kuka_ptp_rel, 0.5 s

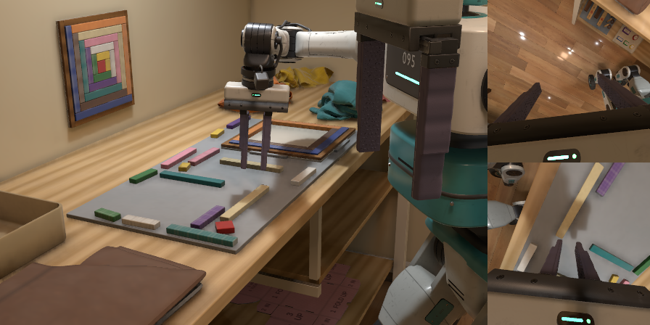R joints 81 56 -73 126 -92 100 -5, 377 -223 70, 6 -2 -100, 96 -28 6, 30. L joints -4 125 21 89 126 -103 12, 369 450 301, 0 0 -100, 0 -100 0, 128. Torso joints 273. Base. Camera 620 998 507, -17 -93 -33, -98 19 -2

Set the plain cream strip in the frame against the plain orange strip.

R: PTP_REL {A1 0.01, A2 -15.25, A3 -1.41, A4 -12.32, A5 -0.05, A6 0.95, A7 21.91}
